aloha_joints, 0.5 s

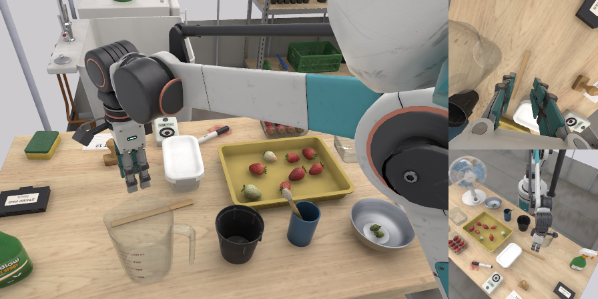R joints -38 39 106 0 90 111, 611 454 135, 0 0 -100, 96 29 0, 40. Torso joints 24. Camera 56 391 655, 75 -18 -64, -20 -98 4
[-0.663, 0.685, 1.844, -0.001, 1.571, 1.943, 0.33, 0.024]

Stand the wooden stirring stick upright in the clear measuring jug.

[-0.726, 0.779, 1.932, 0.002, 1.562, 2.104, 0.33, 0.024]
